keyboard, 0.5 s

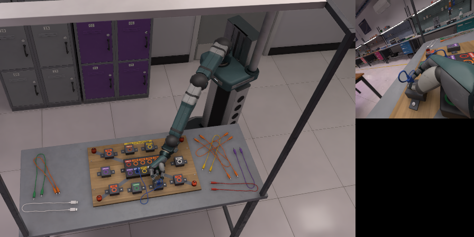R 73 1785 1031, 20 45 -87, -97 -3 -24, 4, tips 14 34 124, 16 60 125, 6 45 63. Base. Camera 1846, 8 77 63, 100 -10 0

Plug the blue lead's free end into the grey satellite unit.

> d1 k6 e1 l2 x4
